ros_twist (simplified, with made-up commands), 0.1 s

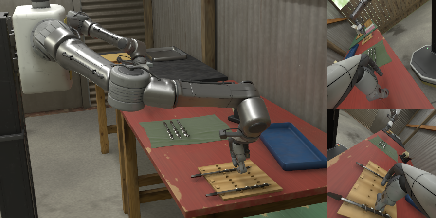R 572 -534 63, 3 2 -100, 13 99 2, 13, tips 16 30 122, 18 71 124, 7 47 80, -11 43 71. L 453 277 78, 0 0 -100, -11 99 0, 26, tips 14 -22 134, 17 -80 135, 7 -47 80, -10 -43 72. Base. Camera 49 -1749 680, 23 92 -31, 97 -25 -4

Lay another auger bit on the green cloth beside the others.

right_twist: {linear: {x: 0.016, y: -0.107, z: -0.033}, angular: {x: -0.01, y: 0.04, z: 0.33}}
right_gripper: {position: 0.013}
right_thumb: {thumb_x: 0.000, thumb_y: 0.000, thumb_z: 0.000}
right_index: {index_x: 0.000, index_y: 0.000, index_z: 0.000}
right_middle: {middle_x: 0.000, middle_y: 0.000, middle_z: 0.000}
right_ring: {ring_x: 0.000, ring_y: 0.000, ring_z: 0.000}
left_twist: {linear: {x: 0.000, y: 0.000, z: 0.000}, angular: {x: 0.00, y: 0.00, z: 0.00}}
left_gripper: {position: 0.026}
left_thumb: {thumb_x: 0.000, thumb_y: 0.000, thumb_z: 0.000}
left_index: {index_x: 0.000, index_y: 0.000, index_z: 0.000}
left_middle: {middle_x: 0.000, middle_y: 0.000, middle_z: 0.000}
left_ring: {ring_x: 0.000, ring_y: 0.000, ring_z: 0.000}
cmd_vel: {linear: {x: 0.000, y: 0.000}, angular: {z: 0.00}}
